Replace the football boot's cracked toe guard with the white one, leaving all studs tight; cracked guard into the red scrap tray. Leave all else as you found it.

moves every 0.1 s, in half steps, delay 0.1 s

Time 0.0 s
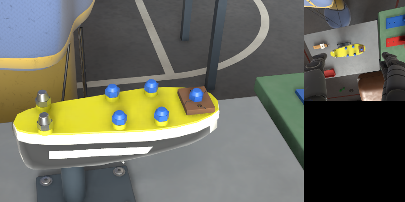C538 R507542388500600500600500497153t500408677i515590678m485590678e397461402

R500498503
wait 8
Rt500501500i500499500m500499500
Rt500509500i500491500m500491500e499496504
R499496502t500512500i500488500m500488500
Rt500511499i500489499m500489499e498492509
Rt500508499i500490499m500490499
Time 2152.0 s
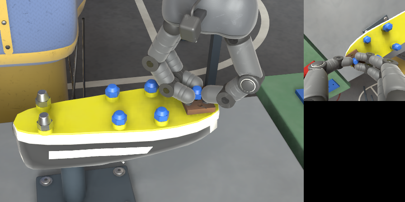C538 R521597381500600500410500543005t500484658i515511660m485512661e416464396

Rt500495500i500504500m500504500
Rt500495500i500505500m500505500
Rt500496500i500508500m500509499
Rt500498500m500509499
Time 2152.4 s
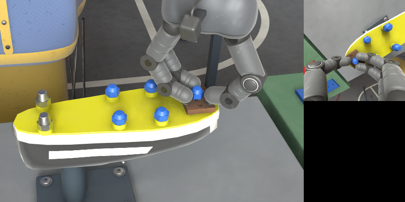C538 R521597380500600500410500543013t500479658i515514660m485515661e416464396

Ri500504500m500504500
hold
R500498503
Rm500499500
hold
R500498503500502500500
R500498503500504500500
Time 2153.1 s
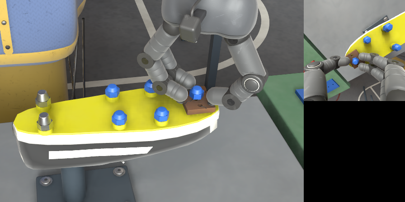C538 R521597380500600500410500543021t500477658i515520660m485521660e416464396

R500498503500504500500t500505500i500495500m500495500
hold
Ri500495500m500495500
Rt500503500i500495500m500495500
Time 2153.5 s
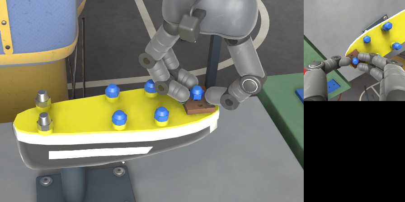C538 R521597381500600500411500545013t500481658i515516660m485517660e416464395

Rt500503500i500495500m500495500
Rt500503500i500495500m500495500
Rt500504500i500499500m500495500
Rt500499500i500501500m500495500
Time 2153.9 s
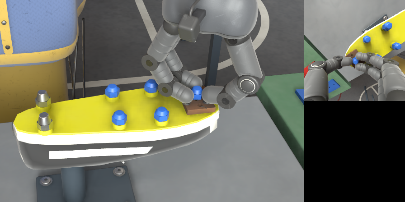C538 R521597381500600500411500545005t500485659i515513661m485511661e416464395

R500498503t500500499i500499499m500499499
R500498503500498500500t500502498i500496498m500498498
R500498503500496500500t500504498
Rt500502499i500498499m500499499
Rt500499501i500501501m500500501
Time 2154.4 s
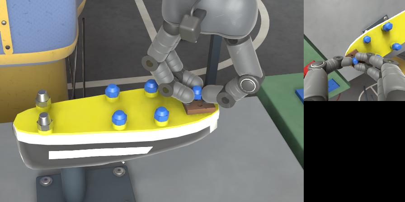C538 R521597381500600500410500543005t500484658i515512660m485511661e416464395

Rt500497501i500503501m500502501
Rt500496500i500504500m500503500
Rt500495500i500505500m500504500
Rt500494500i500508500m500509500
Rt500497500i500506500m500507500
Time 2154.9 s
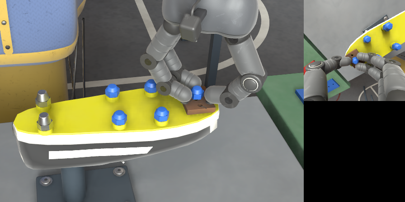C538 R521597381500600500410500543016t500479659i515517661m485516661e416464396

Rt500499500m500505499
Ri500501499
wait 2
R499498502
R498498499500502500500t500505500i500496500m500496500
R500498500500504500500m500495500
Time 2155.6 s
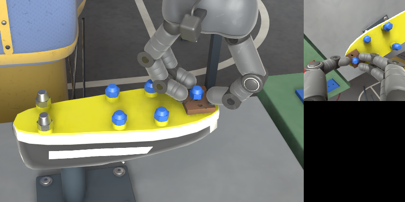C538 R521597381500600500410500543021t500478659i515521660m485521660e416464396

R499498502t500505500i500496500m500495500
Rt500503500i500495500m500495500
Rt500503500m500495500
Rt500503500i500496500m500495500
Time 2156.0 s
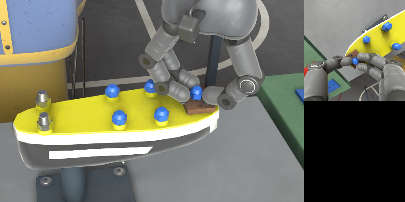C538 R520597380500600500411500545010t500483659i515516660m485516660e416464395

Rt500498500i500495500m500495500
Rm500495500
Ri500495500m500494499e505498507
R502498501500498500500t500502499i500500499m500499499
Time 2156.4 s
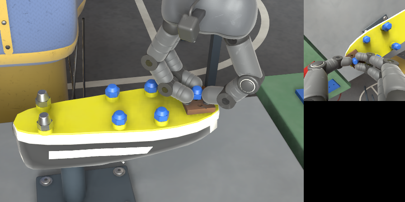C538 R520597381500600500411500545006t500482659i515511660m485511661e416464396

R502498501t500504498i500500499m500498498
R502498501500498500500t500505498i500499499
R500498500t500502499i500501499m500500498
R500498500499498502500t500497500i500506500m500505499
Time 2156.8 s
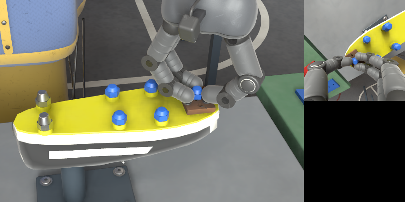C538 R521597381500600500410500543005t500484658i515511660m485511661e416463396

Rt500494501i500509501m500509500
Rt500494501i500509501m500508500
Ri500505500m500506500
Ri500502500
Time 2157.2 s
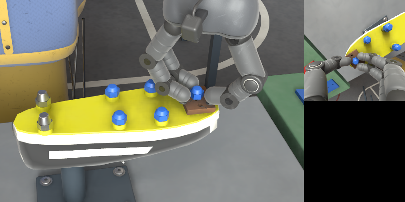C538 R521597380500600500410500543017t500480659i515519660m485518660e417463397

Rm500501500
hold
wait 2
R499498504498502499500
R499498504498504499500t500505500i500496500m500496500
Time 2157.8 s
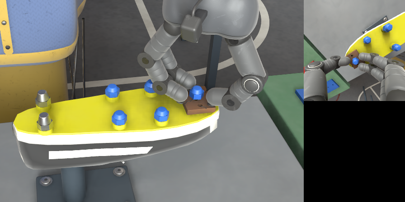C538 R521597380500600500410500543021t500478659i515520660m485521660e417463397

R499498504500504500500t500506500i500495500m500495500
Ri500495500m500495500
Rt500504500i500495500m500495500
Rt500503500i500495500m500495500
